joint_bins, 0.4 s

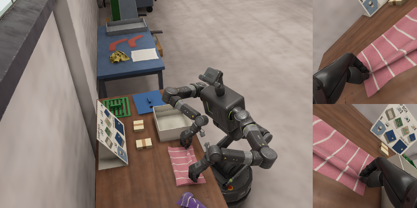R joints 122 -6 -97 101 78 -101 128, 441 96 26, 0 0 -100, 91 -42 0, 0, tips 14 39 125, 24 50 126, 5 51 126, -12 47 122, -27 49 109. L joints 87 71 -61 105 83 -67 9, 548 333 26, 0 0 -100, -91 41 0, 0, tips 13 -38 125, 19 -51 126, 3 -52 126, -13 -47 121, -28 -49 109. Torso joints 135. Base. Camera 1220 1210 1356, -38 -72 -58, -86 51 -7

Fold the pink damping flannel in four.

128 127 128 128 128 128 129 0 128 118 131 129 135 131 127 135 130 128 133 128 126 134 128 128 129 128 128 129 128 127 0 127 137 131 129 120 130 128 121 130 128 122 129 127 122 129 128 128 128 128
